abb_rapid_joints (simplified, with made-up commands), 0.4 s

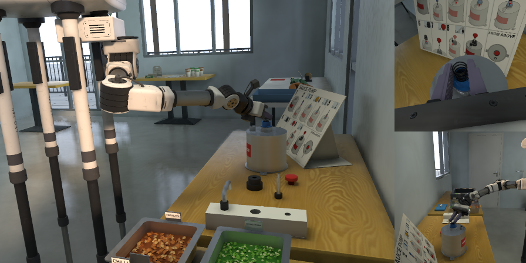R joints 88 81 -101 116 -76 23 -30, 767 -78 198, 68 58 -44, 65 -76 0, 22. Torso joints 672. Base. Camera 519 -1324 467, -1 97 -25, 100 0 -5
MoveAbsJ [88.2,80.8,-100.8,115.8,-76.3,23.1,-29.8], v10, fine, tool0;
g_MoveTo 22.5;
Set_torso [672.1];
Set_base [0.0,0.0,0.0];

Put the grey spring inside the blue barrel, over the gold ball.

MoveAbsJ [88.1,80.4,-101.1,115.6,-76.5,23.0,-30.1], v20, fine, tool0;
g_MoveTo 35.5;
Set_base [0.0,-0.1,0.0];
